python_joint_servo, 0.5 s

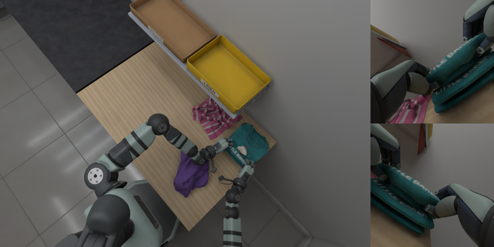R joints 51 45 107 100 -17 31 -106, 639 -124 882, 65 33 -68, 72 3 69, 2, tips 14 32 104, 19 47 106, 2 46 105, -10 38 101. L joints 101 9 43 94 -2 68 -33, 634 -9 880, 69 -24 -69, -72 -6 -70, 3, tips 14 -31 104, 18 -47 106, 3 -47 105, -10 -41 101. Torso joints 669. Base. Camera 242 -19 1963, 24 22 -95, 78 -62 6
right.servo_j([0.893, 0.792, 1.860, 1.743, -0.299, 0.548, -1.842])
right.gripper.move(0.002)
right.move_thumb(0.014, 0.032, 0.104)
right.move_index(0.019, 0.047, 0.106)
right.move_middle(0.002, 0.046, 0.105)
right.move_ring(-0.010, 0.038, 0.101)
left.servo_j([1.756, 0.154, 0.748, 1.633, -0.030, 1.191, -0.585])
left.gripper.move(0.003)
left.move_thumb(0.014, -0.031, 0.104)
left.move_index(0.018, -0.047, 0.106)
left.move_middle(0.003, -0.047, 0.105)
left.move_ring(-0.010, -0.041, 0.101)
torso.move(0.669)
base.move(0.000, 0.000, 0.000)

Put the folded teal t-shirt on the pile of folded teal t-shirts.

right.servo_j([0.908, 0.742, 1.850, 1.671, -0.305, 0.524, -1.843])
right.gripper.move(0.000)
right.move_thumb(0.017, 0.062, 0.089)
right.move_index(0.016, 0.027, 0.096)
right.move_middle(0.004, 0.036, 0.100)
right.move_ring(-0.010, 0.038, 0.100)
left.servo_j([1.758, 0.139, 0.701, 1.583, -0.065, 1.155, -0.575])
left.gripper.move(0.000)
left.move_thumb(0.017, -0.060, 0.089)
left.move_index(0.017, -0.027, 0.097)
left.move_middle(0.004, -0.037, 0.100)
left.move_ring(-0.010, -0.038, 0.101)
